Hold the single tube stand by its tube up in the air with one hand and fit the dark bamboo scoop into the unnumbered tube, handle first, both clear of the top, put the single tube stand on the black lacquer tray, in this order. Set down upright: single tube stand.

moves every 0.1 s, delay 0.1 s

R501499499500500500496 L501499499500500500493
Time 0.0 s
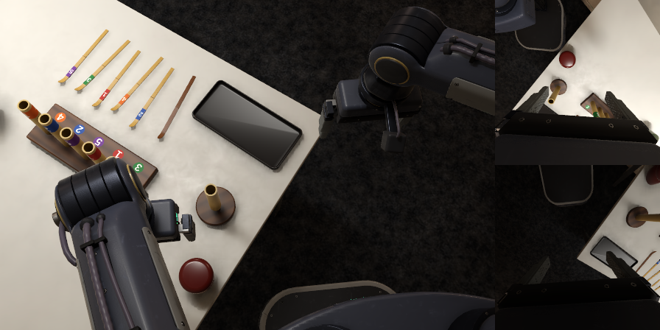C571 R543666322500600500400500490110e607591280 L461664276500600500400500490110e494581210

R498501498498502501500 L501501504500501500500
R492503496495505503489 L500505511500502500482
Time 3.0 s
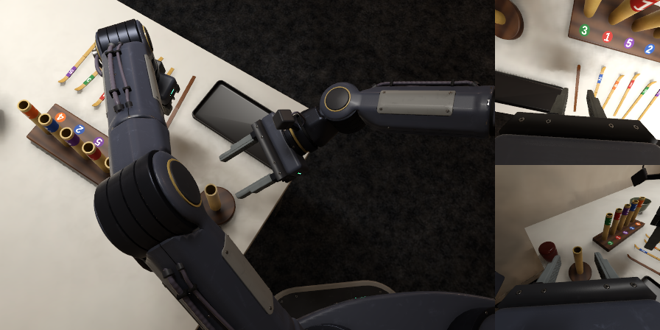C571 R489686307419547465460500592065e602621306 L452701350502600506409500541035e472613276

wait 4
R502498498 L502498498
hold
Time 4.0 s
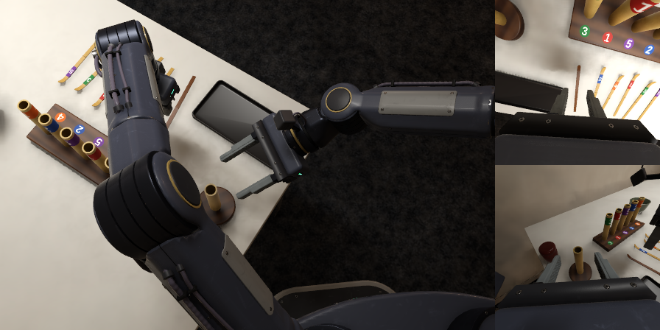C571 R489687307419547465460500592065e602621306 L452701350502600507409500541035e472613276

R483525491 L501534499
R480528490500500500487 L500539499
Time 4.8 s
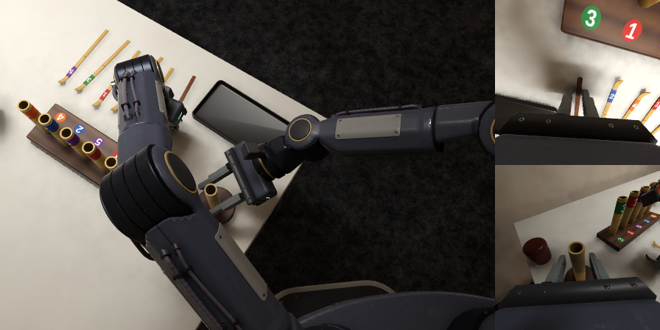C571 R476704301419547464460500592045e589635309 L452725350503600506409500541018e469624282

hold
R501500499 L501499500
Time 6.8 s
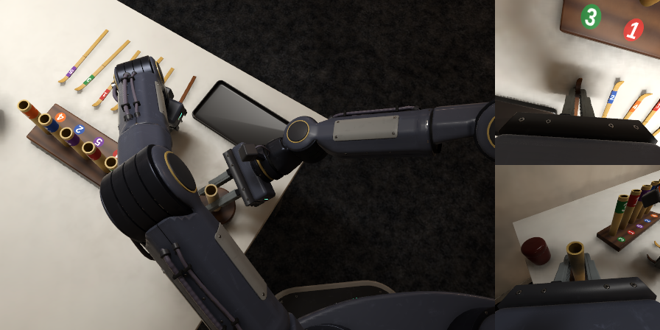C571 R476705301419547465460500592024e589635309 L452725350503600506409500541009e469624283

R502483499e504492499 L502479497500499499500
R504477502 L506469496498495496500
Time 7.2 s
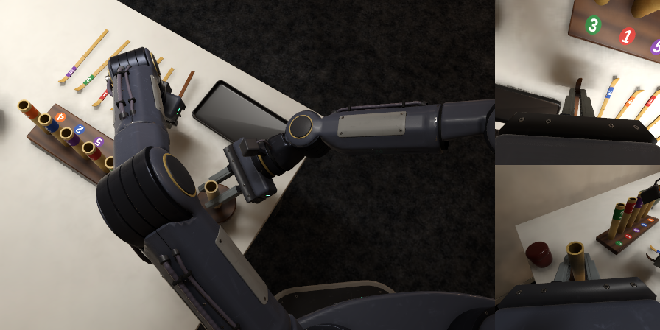C571 R477697302419547465460500592024e591631308 L453715349507600503406506535009e470619280

R515482523501501501500 L515467492493486488500
R518486528501501501500 L516467492492485487500
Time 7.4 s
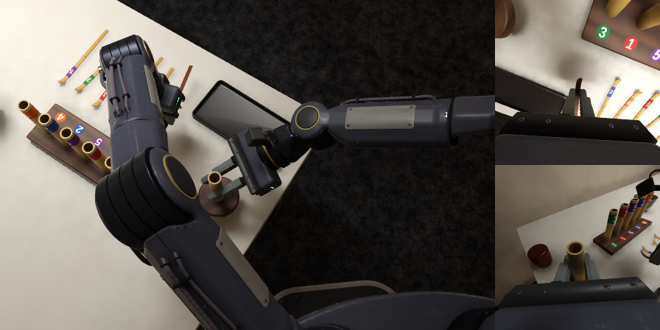C571 R480693307418547466461499592024e594628308 L456708347516599499404515525009e470618279

R519487530501502501500 L515467492492486488500
R520488530501502501500 L515468493492486488500
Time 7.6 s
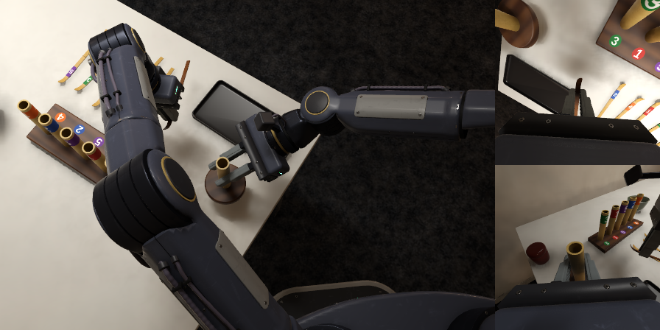C571 R484691313418546467462499593024e597627308 L459701346524597496404525513009e470617278

R520487531 L515467493492486488500
R520488530500501501500 L515467493492486487500
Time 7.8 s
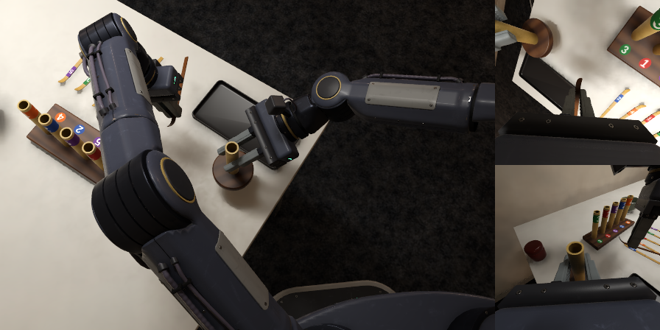C571 R488689320417546468463498593024e600626309 L462695345533594493406534502009e469617278

R519488529501502501500 L515467493493486488500
R517490525501502501500 L515466493493486488500
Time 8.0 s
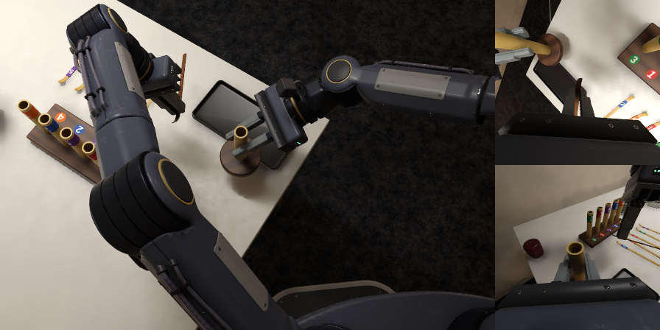C571 R492686326416546469464498593024e603626309 L465688343542590492410541490009e469616277

R513491519 L516466493492486488500
R508495511 L516466493492486487500
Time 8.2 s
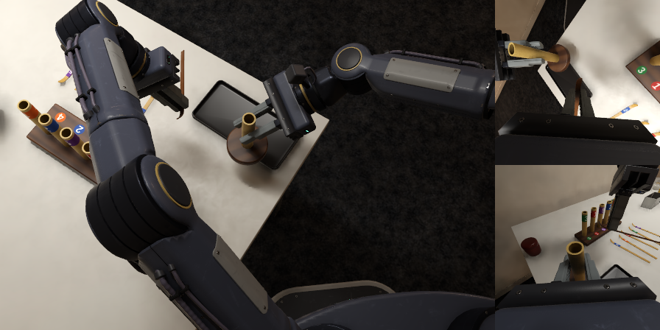C571 R494685331416545470465497594024e604626309 L468681342550586492415548479009e469615276

R503497503500500501500 L516466494492485487500
L515466494492486487500
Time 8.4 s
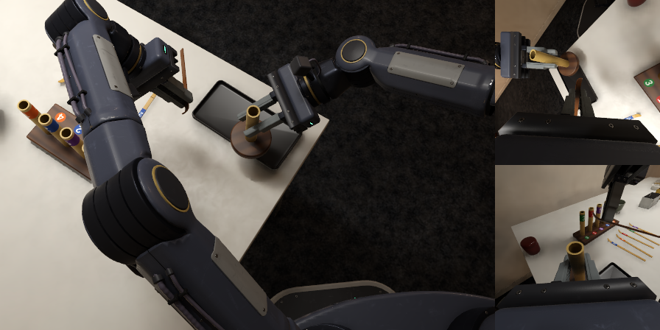C571 R495684332416545470465497594024e605626309 L471674341559581493422554468009e468614274

L515466494492486487500
L515466494492486488500
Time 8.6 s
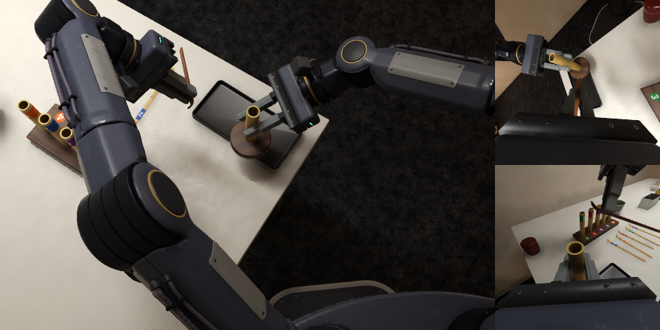C571 R495684332416545470465497594024e605626310 L474667340566575495431558457009e468612272

L515466494492486488500
L514466495493486488500
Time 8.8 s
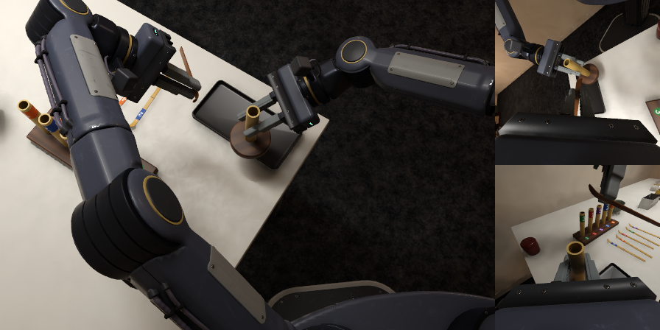C571 R495684332416545470465497594024e605626310 L477661339573569498441561447009e467610269

L514467495493485487500
L514469495492486488500
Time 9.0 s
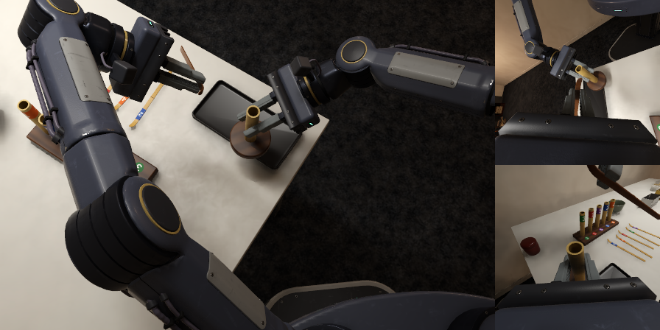C571 R495684332416545470465497594024e605626310 L479654338579562503453563438009e467607266

L514471496492486488500
L514473496493486488500
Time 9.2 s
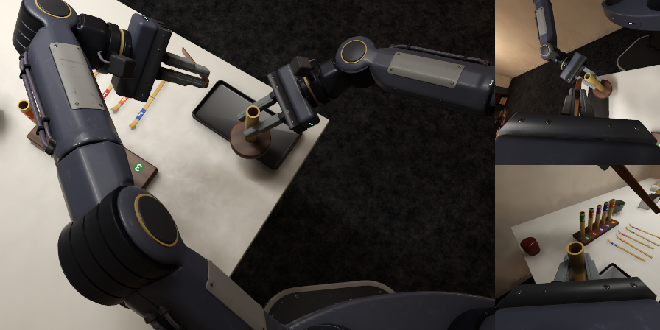C571 R495684332416545470465497594024e605626310 L482648338583555507465562430009e467605263

L514476495493486487500
L513479496493486488500
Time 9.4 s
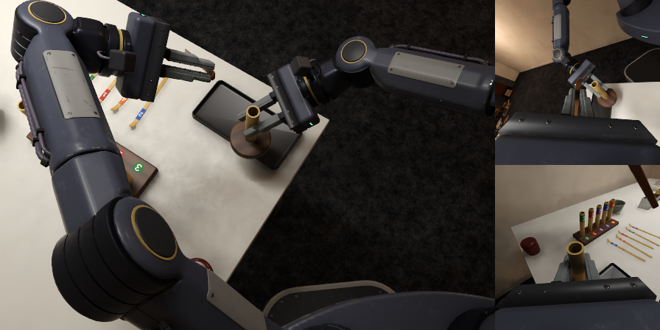C571 R495684332416545470465497594024e605626310 L485643337587548514478561424009e468602259

L513481496492486488500
L513483496492485488500
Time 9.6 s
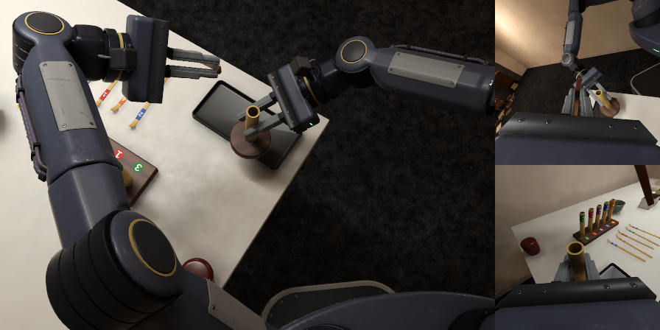C571 R495684332416545470465497594024e605626310 L487639336589541520491558419009e469599255

L513486496492486488500
L512488496493486488500
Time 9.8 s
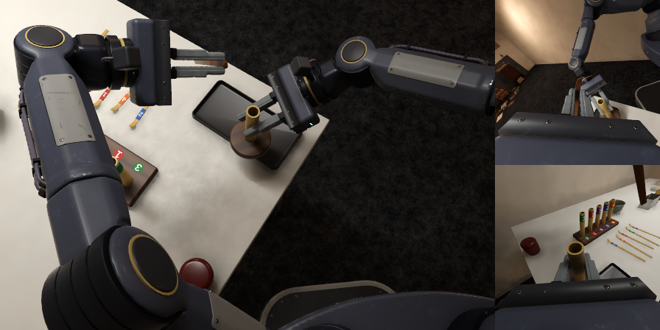C571 R495684331416545470465497594024e605626310 L490636336590535527505553415009e470596251

L512491497493486488500
L512493497493486488500
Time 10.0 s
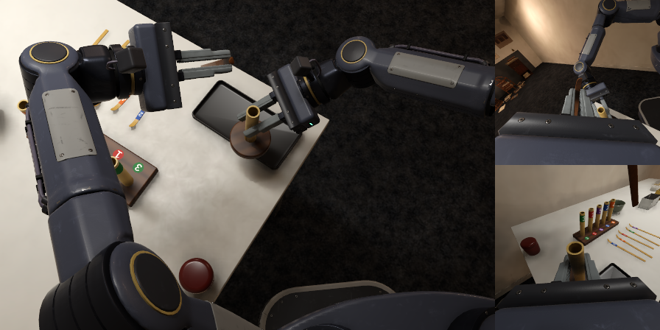C571 R495684332416545470465497594024e605626310 L492634335589529535518548414009e471594247

L512495497492486488500
L511496496492485487500
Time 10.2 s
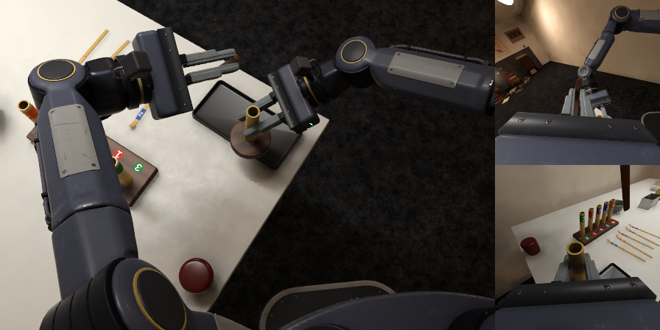C571 R495684332416545470465497594024e605626310 L494633335588523542531541414009e473591243

L511496496493486488500
L511496496493486488500
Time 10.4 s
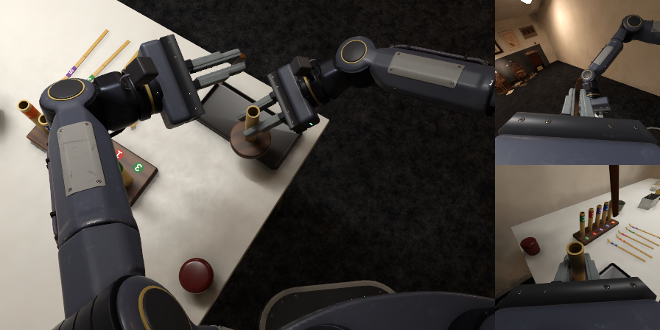C571 R495684332416545470465497594024e605626310 L496633334585518550543533416009e475589239

L511496497492486488500
L511497497492486488500
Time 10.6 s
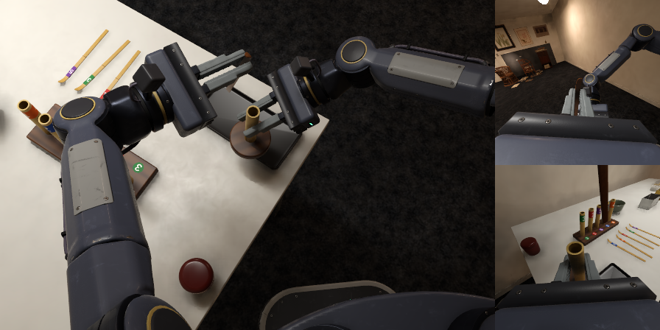C571 R495684332416545470465497594024e605626310 L498632334581513558554524419009e477587236

L511497497493486489500
L509497497494488490500
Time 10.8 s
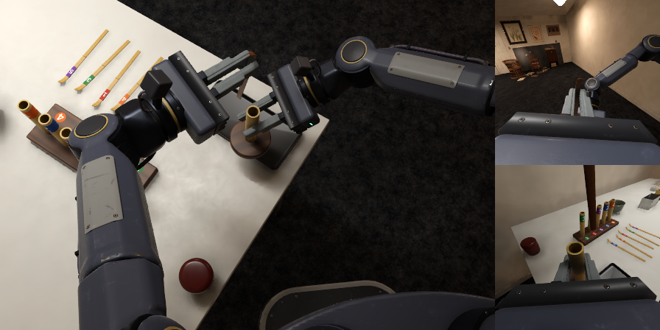C571 R495684332416545470465497594024e605626310 L500632334575510565563514424009e480585232

L507498497495491492500
L505498497496494495500
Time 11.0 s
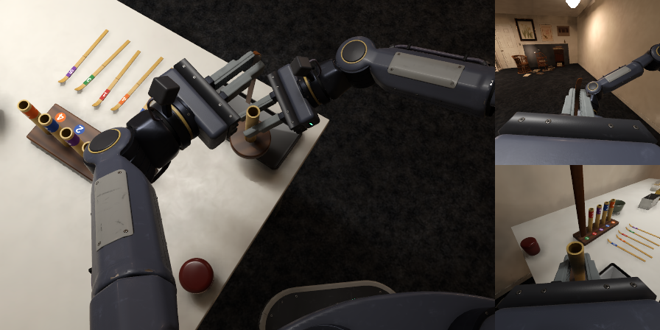C571 R495684331416545470465497594024e605626310 L502632333570508570570506429009e482584230

L504499498498497498500
L502498499500498499500
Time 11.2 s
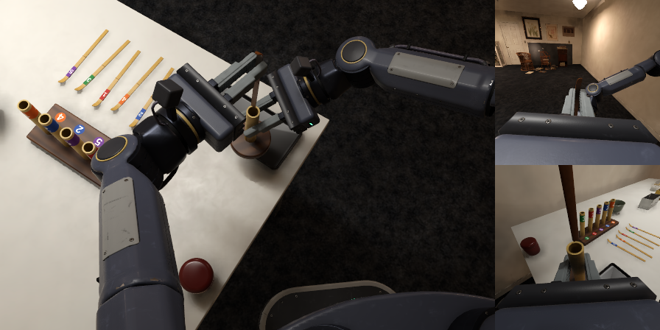C571 R495684332416545470465497594024e605626310 L502631333569508572571505430009e483584228

hold
L501499499500500500500
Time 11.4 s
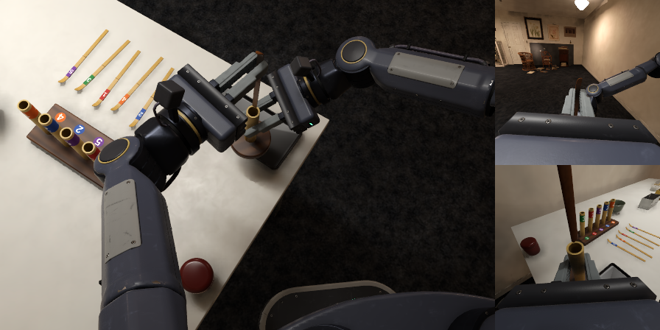C571 R495684332416545470465497594024e605626310 L502631333569508572572504431009e483583228

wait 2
L501504498
L500509497
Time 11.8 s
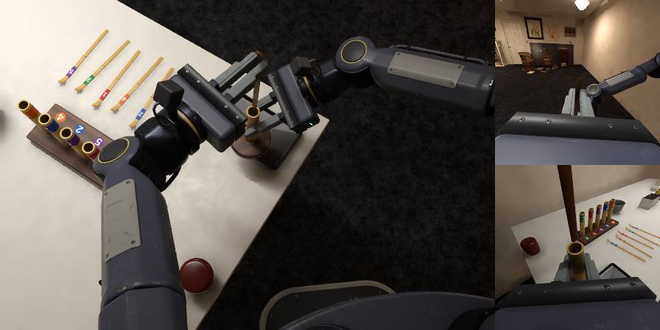C571 R495684332416545470465497594024e605626310 L502631333569508572572504431009e483584229

L499516497
L499522498
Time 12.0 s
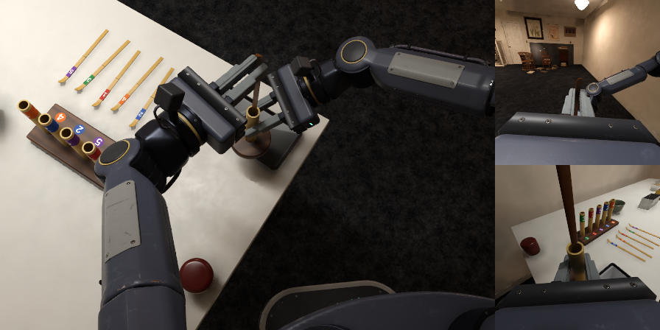C571 R495684332416545470465497594024e605626310 L502634332569508572572504431009e482584230

L499531499
L500538500
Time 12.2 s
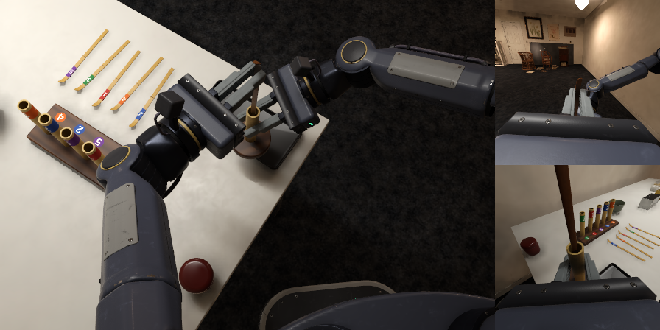C571 R495684332416545470465497594024e605626310 L501639332569508572572504431009e479586233

L500542500
L499542500
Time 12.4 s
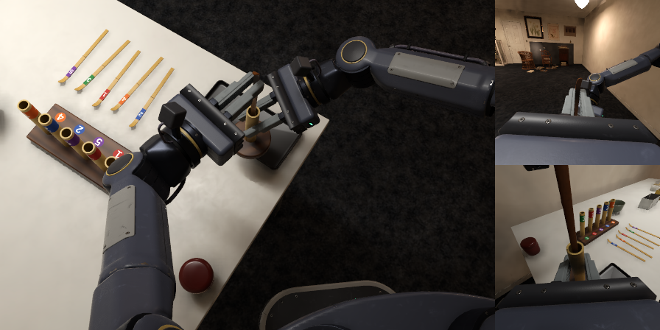C571 R495684332416545470465497594024e605626310 L501648333569508572572504431009e475589238

L499539499e478520521
L500533499
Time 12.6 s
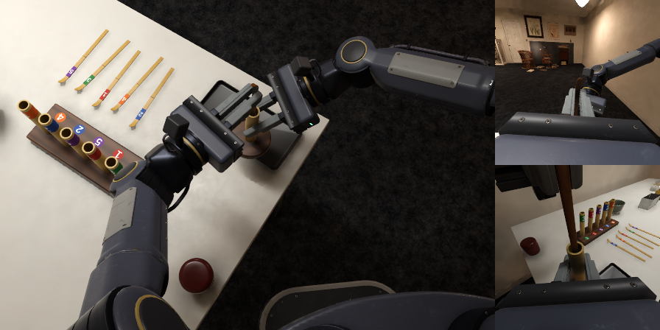C571 R495684332416545470465497594024e605626310 L500657333569508572572504431009e471593243

L501523499
L501513500
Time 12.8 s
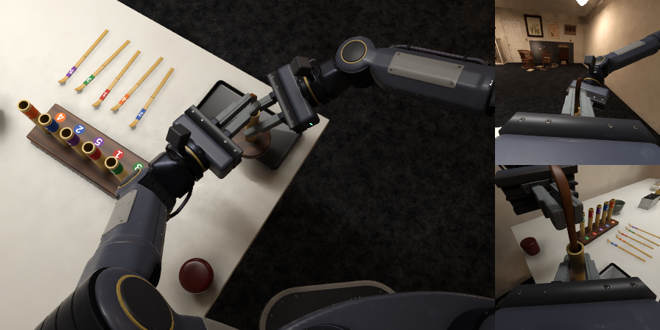C571 R495684332416545470465497594024e605626310 L500663333569507572572504431009e468596245

L501504500
L501501499
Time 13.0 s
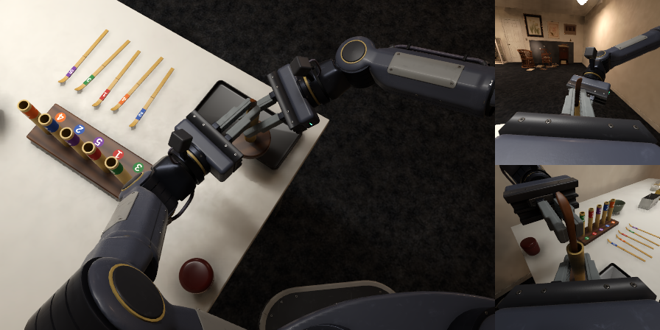C571 R495684332416545470465497594024e605626310 L500665333569507572572504431009e467597246

hold
hold
L501499499500500500519
